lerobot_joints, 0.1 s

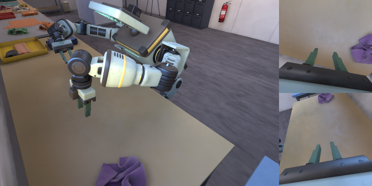R joints 137 51 -86 96 -48 67 -47, 546 -140 190, 1 74 -67, 100 -1 1, 32. L joints 142 41 -88 71 -83 98 -144, 639 309 177, 14 -7 -99, -8 99 -8, 49. Torso joints 277. Base. Camera 745 819 626, -48 -63 -61, -79 61 0
{"right_j1.pos": 136.5, "right_j2.pos": 50.6, "right_j3.pos": -85.9, "right_j4.pos": 95.5, "right_j5.pos": -48.1, "right_j6.pos": 66.9, "right_j7.pos": -46.6, "right_grip.pos": 29, "left_j1.pos": 141.8, "left_j2.pos": 41.2, "left_j3.pos": -87.8, "left_j4.pos": 70.8, "left_j5.pos": -82.8, "left_j6.pos": 97.7, "left_j7.pos": -144.2, "left_grip.pos": 45, "t1.pos": 276.6, "forward.pos": 0.0, "left.pos": 0.0, "turn_left.pos": 0.0}

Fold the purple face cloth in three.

{"right_j1.pos": 136.5, "right_j2.pos": 50.6, "right_j3.pos": -85.9, "right_j4.pos": 95.6, "right_j5.pos": -48.1, "right_j6.pos": 66.9, "right_j7.pos": -46.6, "right_grip.pos": 29, "left_j1.pos": 141.8, "left_j2.pos": 41.2, "left_j3.pos": -87.8, "left_j4.pos": 70.8, "left_j5.pos": -82.8, "left_j6.pos": 97.7, "left_j7.pos": -144.2, "left_grip.pos": 45, "t1.pos": 276.5, "forward.pos": -1.0, "left.pos": 30.0, "turn_left.pos": -0.1}
